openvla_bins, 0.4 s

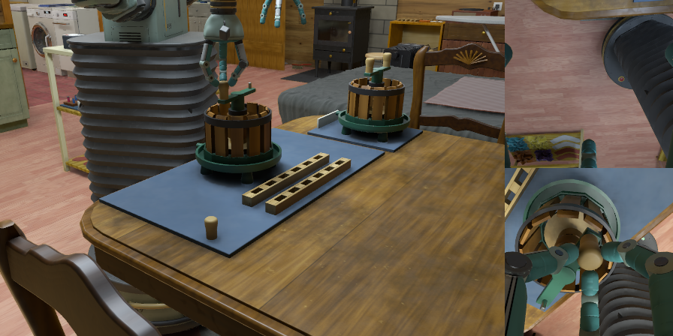R -67 -208 1129, -1 93 35, -90 -16 39, 25, tips 0 -20 146, 19 11 146, -16 11 146. L 98 -497 1622, 1 93 37, -20 36 -91, 142, tips 0 82 147, 71 -41 147, -71 -41 147. Base. Camera 1186, -1 -93 -37

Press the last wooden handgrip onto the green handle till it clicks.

128 119 124 128 128 128 58 128 126 129 129 129 129 126 128 128 128 128 128 128 128 128 255 128 128 128 128 128 128 128 128 128 128 128 128
